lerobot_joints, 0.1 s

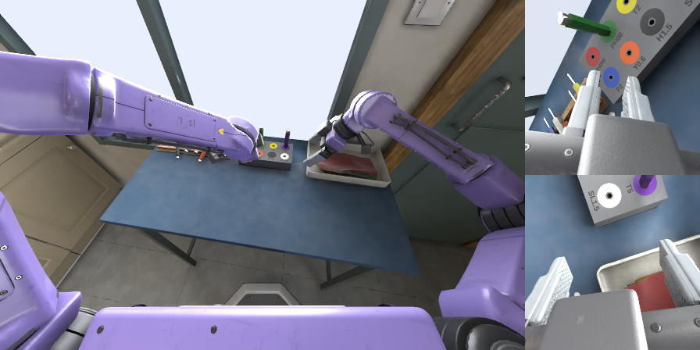R joints 89 57 102 104 -55 -86 -1, 545 -163 109, 23 44 -87, 94 -32 9, 93. L joints 150 7 38 113 -82 -38 34, 555 35 118, 68 -9 -73, -73 -26 -64, 26. Torso joints 608. Base. Head 0 52. Camera 125 0 517, 62 0 -79, 0 -100 0
{"right_j1.pos": 88.6, "right_j2.pos": 57.2, "right_j3.pos": 102.4, "right_j4.pos": 104.1, "right_j5.pos": -55.2, "right_j6.pos": -86.0, "right_j7.pos": -1.1, "right_grip.pos": 99, "left_j1.pos": 150.5, "left_j2.pos": 6.6, "left_j3.pos": 37.8, "left_j4.pos": 112.7, "left_j5.pos": -82.0, "left_j6.pos": -37.5, "left_j7.pos": 33.6, "left_grip.pos": 28, "t1.pos": 608.1, "forward.pos": 0.0, "left.pos": 0.0, "turn_left.pos": 0.0, "pan.pos": 0.0, "tilt.pos": 52.0}

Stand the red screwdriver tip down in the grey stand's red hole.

{"right_j1.pos": 88.6, "right_j2.pos": 57.2, "right_j3.pos": 102.4, "right_j4.pos": 104.1, "right_j5.pos": -55.2, "right_j6.pos": -86.1, "right_j7.pos": -1.1, "right_grip.pos": 99, "left_j1.pos": 151.2, "left_j2.pos": 8.1, "left_j3.pos": 36.2, "left_j4.pos": 115.3, "left_j5.pos": -87.5, "left_j6.pos": -36.7, "left_j7.pos": 27.1, "left_grip.pos": 28, "t1.pos": 608.2, "forward.pos": 0.0, "left.pos": 0.0, "turn_left.pos": 0.0, "pan.pos": -0.2, "tilt.pos": 52.1}
